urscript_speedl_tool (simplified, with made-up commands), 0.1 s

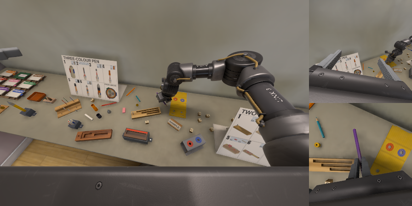R 61 571 440, -9 94 32, 90 -6 43, 9. L -417 125 301, 51 25 82, 78 25 -57, 110. Base. Head 0 54. Camera 658, 0 81 59, 100 0 0

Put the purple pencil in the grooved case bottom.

right: speedl(in_tool([0.010, -0.058, 0.000, 0.20, -0.08, -0.70]), a=5)
right: rq_move(240)
left: speedl(in_tool([0.000, 0.000, 0.000, 0.00, 0.00, 0.00]), a=5)
left: rq_move(0)
set_base([0.000, 0.000, 0.00])
set_head([0.00, 0.00])
